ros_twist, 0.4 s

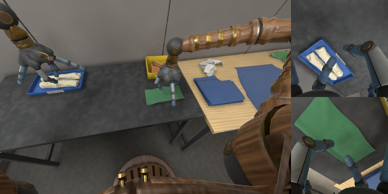R 565 -229 86, 0 0 -100, 1 -100 0, 43, tips 0 -32 179, 146 0 158, 0 31 179, -146 0 158. L 620 388 223, -1 0 -100, -98 -17 1, 30, tips 0 25 179, 146 0 157, 0 -25 179, -146 0 158. Base. Head -10 54. Camera 108 -12 650, 58 -10 -81, -17 -99 0

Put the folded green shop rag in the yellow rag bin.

right_twist: {linear: {x: -0.003, y: 0.003, z: -0.092}, angular: {x: 0.00, y: 0.00, z: -0.02}}
right_gripper: {position: 0.044}
right_thumb: {thumb_x: 0.000, thumb_y: 0.000, thumb_z: 0.000}
right_index: {index_x: 0.000, index_y: 0.000, index_z: 0.000}
right_middle: {middle_x: 0.000, middle_y: 0.000, middle_z: 0.000}
right_ring: {ring_x: 0.000, ring_y: 0.000, ring_z: 0.000}
left_twist: {linear: {x: 0.000, y: 0.000, z: 0.000}, angular: {x: 0.00, y: 0.00, z: 0.00}}
left_gripper: {position: 0.030}
left_thumb: {thumb_x: 0.000, thumb_y: 0.000, thumb_z: 0.000}
left_index: {index_x: 0.000, index_y: 0.000, index_z: 0.000}
left_middle: {middle_x: 0.000, middle_y: 0.000, middle_z: 0.000}
left_ring: {ring_x: 0.000, ring_y: 0.000, ring_z: 0.000}
cmd_vel: {linear: {x: 0.000, y: 0.000}, angular: {z: 0.000}}
head: {pan: 0.00, tilt: 0.00}
